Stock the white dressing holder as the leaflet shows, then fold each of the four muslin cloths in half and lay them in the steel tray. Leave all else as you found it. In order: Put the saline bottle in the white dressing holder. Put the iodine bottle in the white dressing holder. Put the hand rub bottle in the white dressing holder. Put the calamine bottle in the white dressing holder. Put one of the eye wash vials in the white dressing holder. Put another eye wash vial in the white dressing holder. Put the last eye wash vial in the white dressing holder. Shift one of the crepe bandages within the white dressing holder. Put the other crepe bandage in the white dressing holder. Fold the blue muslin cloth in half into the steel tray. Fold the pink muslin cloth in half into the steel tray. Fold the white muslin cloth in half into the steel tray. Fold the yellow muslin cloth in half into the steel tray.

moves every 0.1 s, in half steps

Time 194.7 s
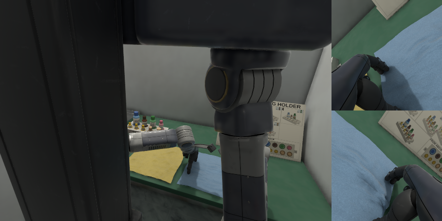C522 R582637397501600502538498593084t514497624i524596625m506596626r490540566l479539560e538591303 L534637418501600501462501408080t515502625i523407626m506406625r490459564l479461558e445594379

R499502498t501513500i500488500m500489500 Lt500490501i500503500m500504500r500500497l501499497
Rt501512500m500489500 Lt501491501i500503500m500503500r500500497
Rt500508500i500489500m500488500 Lm500503500l500500498
Rt500497500m500488500 Lt501491501i500502500m500503500r500500497l500500498
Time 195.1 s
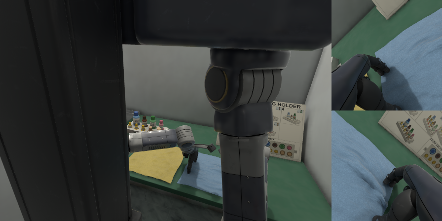C522 R582637397501600502537498593067t515503624i524583626m506586626r490540566l479539560e538591303 L534637418501600501462501408073t515499625i523411626m506410625r490459560l479460555e445594379

Ri500495500m500493500 Lt500491500l500500498
Ri500495500m500494499 Lr500499497l500499498
Rt501505500i500499500m500499499 Li500501500m500502500
Rt501510500i500498499m500497499r500501498l500501498 Lt501491500i500502500m500503500l500499499
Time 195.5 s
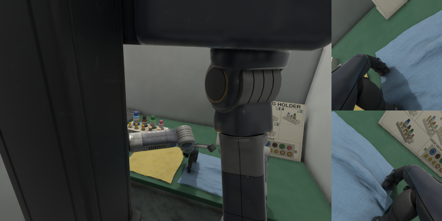C522 R582637397501600502537498593061t515502624i524577626m506579625r490540566l479539560e538591303 L534637418501600501462501408069t515496625i523412626m506411625r490459557l479460552e445594379

Rt501514500i500497499m500496499r500500497l501500497 Li500503500r499499499l500499499
Ri500496499m500495499r500500497l501500497 Lt501491500m500504500
Rt501513500i500496500m500496500r500500497l501500497 Lt501491500i500503500r500499499
Rt501513500i500496500m500496500r500500497 Li500503499m500504499r500499499
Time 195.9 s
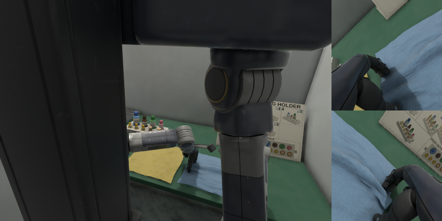C522 R582637397501600501538499593052t515507624i524574625m506574624r490540563l479539556e538591303 L534637418501600501462501408063t515493625i523415626m506415625r490458556l478459551e445594379

R499502503t500503500i500502501m500501501r500500503l500500503 Lt500491499i500503499
Rt500508500i500499500m500499500l500500503 Lt500490499i500503499m500504499
Rt500503500i500501501m500501501l500500504 Lt501489499i500504500m500504500
Rt501508500i500498500m500498500l500500501 Lt501489499i500505500m500505500
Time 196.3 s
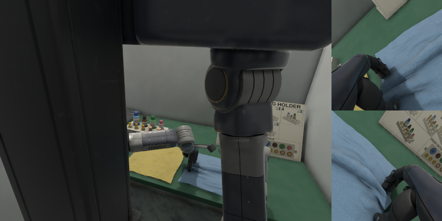C522 R582637397501600501537499593050t515508624i524573625m506573625r490540565l479539559e538591303 L534637418500600501462501408053t515488624i523420625m506419624r490457556l478459551e445594379

R500500500500500500500t501513499i500496499m500496499r500500497l500500498 L500500500500500500500t501490499i500505500m500505500
Rt501514499 Lt501490500i500505500m500505500
R498500501t501512499i499495499m500495499r500500497l501500497 Lt500492500i500505500m500505500
Rt500508499i499496500m500496500r500500497l501501498 Lt500493500i500506500m500505500
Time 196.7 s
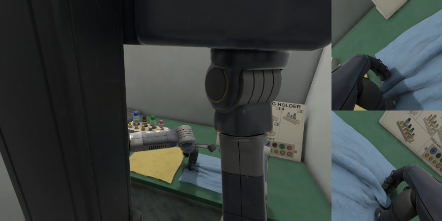C522 R582637397501600501537499593035t515519624i523568624m506569624r490540562l479539557e538591303 L534637418500600501462501408038t516479624i523426625m506426624r490457556l478459551e446594379

Rt500507499i500496500m500496500r500500497l501501498 Lt500492499i500505500m500505500
Rt499495501i501509501m500509501r500500502l500500503 L497500499t500495499i500504499m500504500
Rl500500503 Lt500498500m500503500r500500501l500500501
Rt499491502i500509501r500500503 Lt500501500i500502500r500501502l501500502
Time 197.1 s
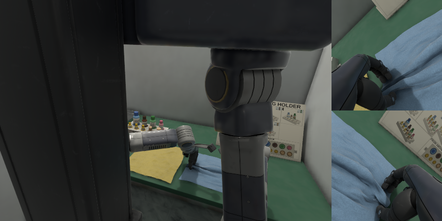C522 R582637397501600501537499593037t515521624i524573625m506573625r491540563l479540558e538591303 L534637418500600501462501408026t516473623i523431625m506431624r490457556l478459551e445594379

Rr500500502l500500502 Lr500501503l501501503
Rt500494500r500500502 Lr500501503l501501503
Rt500494500 Lt499502500r500501503
Rt500506500i500495500m500496501l500499500 Lt500498500i500502500m500502500l500501502
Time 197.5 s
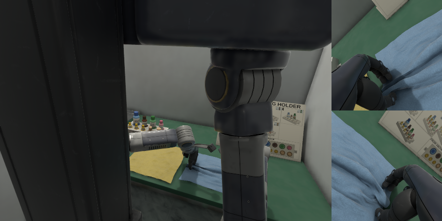C522 R582637397501600501538499593044t515517624i523576626m506576625r491540565l479540559e538591303 L534637418500600501462501408027t516474623i523432625m506432624r490459560l479460555e445594379

R499502498t500505500 L498502501t500493499i500504499m500504499r500500499l500500499
R500502500t500506500i500494500m500495500 L499504503i500504499r500499497l500499498
Rt500506500i500494500m500494500 Lt500494499i500505499m500503499
Rt500503500i500494500m500494500 Lt500496499m500502500r500499498l500499498
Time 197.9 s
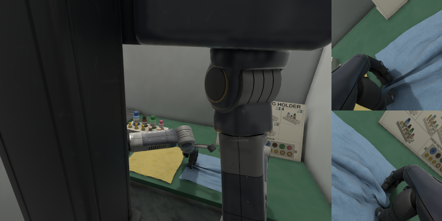C522 R582637397501600501538499593037t515518625i523569626m506570626r491540565l479539559e538591303 L534637419501600501462501408018t516468623i523434625m506436623r490458558l478459553e446594379

Rt500502500i500494500m500494500 Lt500496499m500502500r500499498l500499498
Rt500502499i500494500m500494500 Li500504500
Ri500494500m500494500 Lt500498500m500502500
Ri500494500m500494500 Lt500498500r499499499
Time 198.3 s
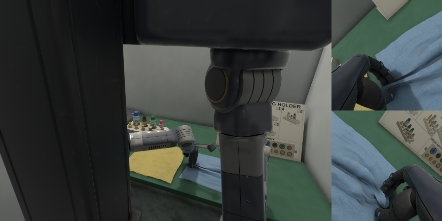C522 R582637397501600501538499593030t515518625i524562626m506563626r491540565l479539559e538591304 L534637419501600501462501408012t516465622i524436625m506438624r490457557l478458551e446594379

Ri500494500m500494500 Lt500498500i499504499m500502500
Ri500494500m500493499 Lt500497500i499505499m500502500
Ri500494500m500498499 Lm500502500
Ri500493499 Lm500502500
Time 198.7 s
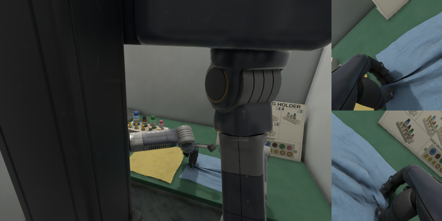C522 R583637397501600501537498593022t515520624i524555626m507559626r491540565l479539559e538591303 L534637419501600501462501408008t516462622i523438625m506440624r489457556l478458551e446594379

Ri500493498 Lt500498499i500505499m500502500
Rt500504500i500497499m500498500 Lt500498499m500502500
Rt500508499i499498499m500496499r499500499 Lt500498500
Rt500512498i498497499m499494498r500500497l501500497
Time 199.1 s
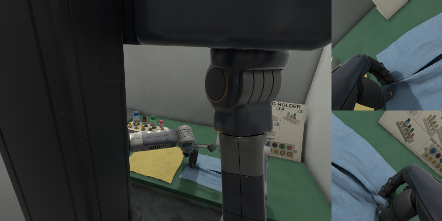C522 R582637397501600501538499593017t515522624i524549625m507558625r490540565l479539559e538591303 L534637419501600501462501408005t516462622i524440625m506442624r489457556l478458551e446594379

Rt500512498i499496499m499494498r500500497 Lt500497500m500501500
Rt500509499i499496499r500500497 Lt500497499i499504499m500502500
Rt500506499i499496499m500497499r500500497l501500497
R497500499t500506499i499496498m500497499 Lt500496499i499505499
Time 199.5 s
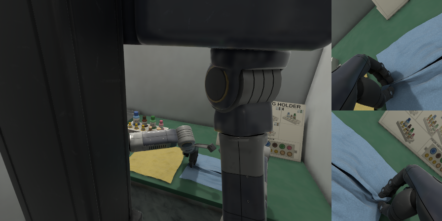C522 R582637397501600501538499593004t515531623i523547625m506552624r490540561l479539556e538591303 L534637419501600501462501408004t516461622i523441625m506443624r489457556l478458551e446594379

Ri499495498m500496500r500500497l500500498
Rr500501497l500501498
Rt501506499 Lm500502500
Rt501509498i499495498m500496498 Lt500494498i500506499m500503499
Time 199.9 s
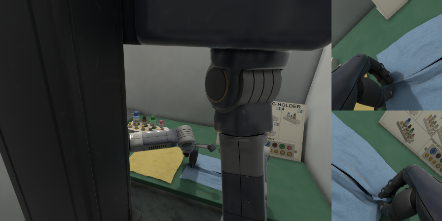C522 R582637397501600501538499593002t515531623i524546624m506550624r491540558l479540553e538591303 L534637419501600501462501408002t516461623i524442625m506444624r489457556l478458551e446594379

Rt502516495i497492496m500493496r499501499l500501499 Lt501487495i499509497m499506497r500501500
Rt502521493i496490495m499491495 Lt501483493i498511496m499507496
Rr499501499 Lm499508496
Rr500501499l500501499 Lr500499500
Rm500492496
Rr500501499 Li499511496
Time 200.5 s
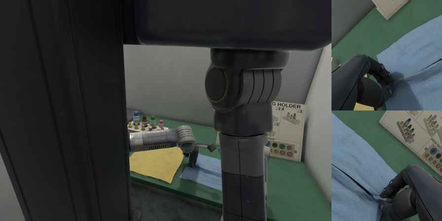C522 R582637397501600501537499593001t514532623i520547624m504549624r490542556l478542551e538591303 L534637419501600501462501408001t515460622i523443625m505445624r490457556l478458551e446594379

R499498498r500502499 L496500498r500500499
R499494498 L496498498
R500490500 L498494497t502483493
R500488500 L499488498
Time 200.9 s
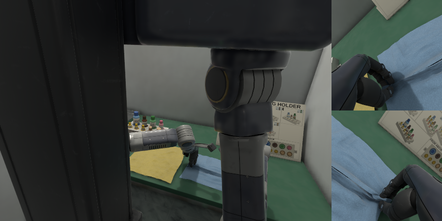C522 R582636397501600501538499593001t514532623i520547625m505548624r490543556l478542551e538591303 L534636418500600501462501408001t515460622i524444625m505445624r490457556l478458551e446594379

R497484499m501492496 L497484499
R497480499 L497482499
R499478498t503521493 L497480499
R499478498 L499476498
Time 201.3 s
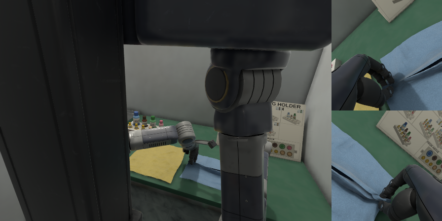C522 R582632397501600501538499593001t515532624i520547624m508548624r490543556l478542551e538591304 L534632418500600501462501408001t515460622i524444625m505445624r490457556l478458551e446593380

R499476498 L497474499
R499474498m497492496 L497474499
R497482499 L497482499
R497492499
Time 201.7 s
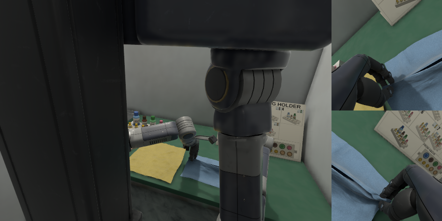C522 R582628397501600501537499593000t514532624i520548625m503547624r490543556l478542551e537592305 L534628418500600501462501408001t515460622i524444625m505445624r490457556l478458551e447593380

hold
hold
R499474503 L498476501
R501450506 L498452501
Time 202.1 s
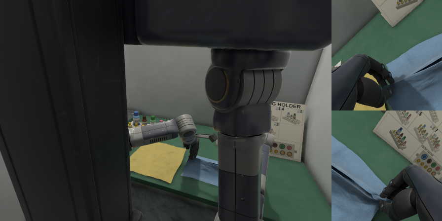C522 R583624398501600501537499593000t514532624i520548625m503547624r490543556l478542551e537592307 L534625419501600501462501408001t515460622i524444625m505445624r490457556l478458551e447593381

R500442507 L498442501
R500444507 L497442502
R501444509 L495442503
R498444513503498498500 L495442503502500499500
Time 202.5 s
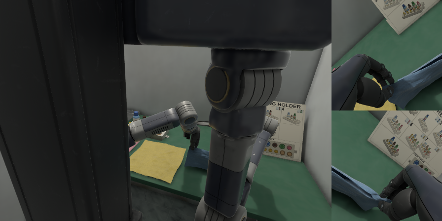C522 R583612400501600502537498593000t514532624i520548625m503547624r490543556l478542551e532595319 L534612419501600501462501408001t515460622i524443625m505445624r490457556l478458551e450592383

R495444515508498498500 L490444504508496498500
R493446516511496495500 L489444505513494494500
R493446516515494493500 L486446504516494495500
R492450517515496493500 L486450504514494496500
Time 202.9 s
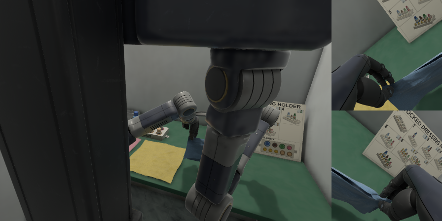C522 R582600404504599511534488593000t515532624i520548625m503547624r490543556l478542551e528596330 L532600421504599511465511407001t515460622i524443625m505445624r490457556l478458551e452591384

R495470510508498498500 L489468502508496498500
R498490504
hold
hold
